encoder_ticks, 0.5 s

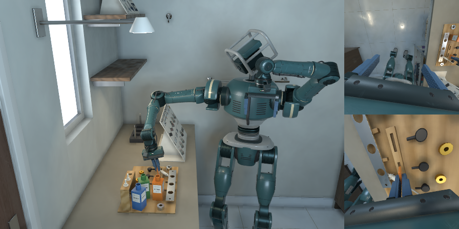R joints 57 81 -80 93 -83 70 -8, 370 -444 868, -7 21 -98, 27 -94 -22, 5. L joints 134 22 -103 88 -50 97 -116, 411 68 1261, 0 0 -100, 0 -100 0, 110. Torso joints 446. Base. Camera 1661 101 1683, -89 -31 -34, -33 94 -1
2701,2966,1135,3108,1102,2840,1959,5,3568,2298,881,3049,1476,3148,727,110,446,0,0,2048

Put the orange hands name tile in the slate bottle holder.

2683,3152,1145,3129,1161,2851,1800,0,3568,2299,881,3049,1476,3148,727,110,446,0,0,2048
